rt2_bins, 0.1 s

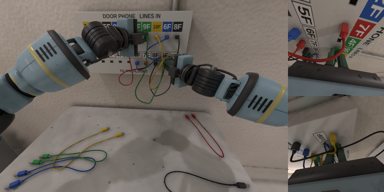R 751 -74 1060, 88 47 0, 0 0 -100, 12. L 760 19 1165, 83 -55 -1, 1 -1 100, 12. Base. Head 2 31. Camera 236 3 1206, 86 3 -51, 3 -100 0

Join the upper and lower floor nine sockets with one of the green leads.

0 130 128 128 128 128 128 255 125 128 128 128 128 128 255 128 128 128 128 128
